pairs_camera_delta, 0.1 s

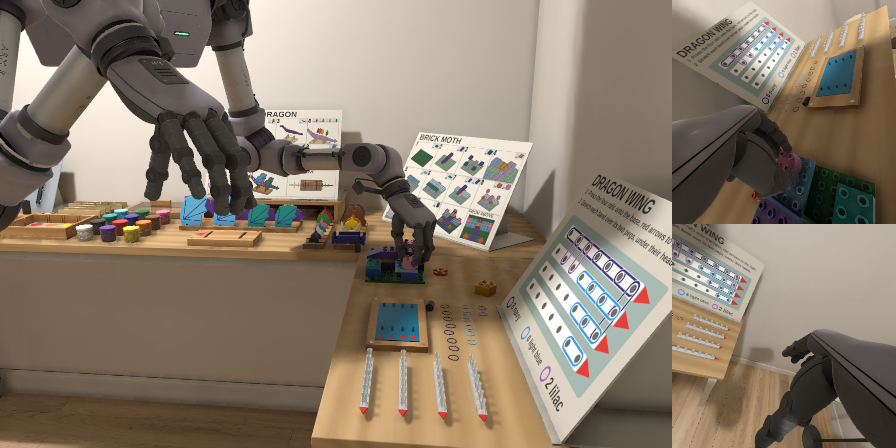R -143 -30 559, 1 97 24, 88 11 -46, 96, tips 15 -12 123, 26 105 124, 5 106 125, -16 106 122, -40 102 103. L 158 73 1179, 1 98 22, -63 -16 76, 24, tips 15 -27 124, 22 -65 125, 5 -65 125, -12 -43 56, -28 -40 51. Base. Camera 414, -1 -97 -25

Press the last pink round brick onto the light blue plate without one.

R: position x=+0 y=-1 z=+0 thumb thumb_x=+0 thumb_y=+0 thumb_z=+0 index index_x=+0 index_y=+0 index_z=+0 middle middle_x=+0 middle_y=+0 middle_z=+0 ring ring_x=+0 ring_y=+0 ring_z=+0 | L: position x=+0 y=+2 z=+1 rotation rx=+0.0 ry=-0.1 rz=+0.1 grip=+1 thumb thumb_x=+0 thumb_y=+1 thumb_z=+0 index index_x=+0 index_y=+0 index_z=+0 middle middle_x=+0 middle_y=+0 middle_z=-1 ring ring_x=+0 ring_y=+2 ring_z=+0 little little_x=+0 little_y=+2 little_z=+0 | base forward=+0 left=+0 turn_left=+0.0
